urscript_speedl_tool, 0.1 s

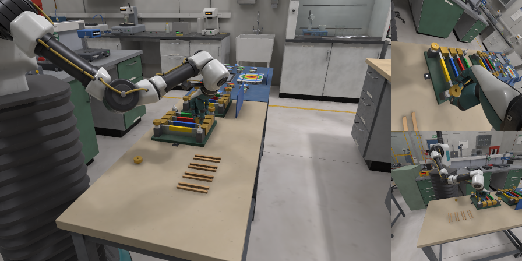R 5 417 984, 0 100 0, -43 0 90, 25, tips 15 25 124, 21 65 126, 4 64 125, -12 58 122, -28 61 109. Base. Camera 1381, -1 43 90, 100 1 0

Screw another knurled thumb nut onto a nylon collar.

speedl(in_tool([-0.005, 0.002, 0.021, -0.01, 0.02, -0.05]), a=5)
rq_move(229)
set_thumb([0.005, 0.031, -0.010])
set_index([0.003, -0.020, -0.003])
set_middle([0.000, 0.000, 0.000])
set_ring([0.000, 0.000, 0.000])
set_little([0.000, 0.000, 0.000])
set_base([0.000, 0.000, 0.00])
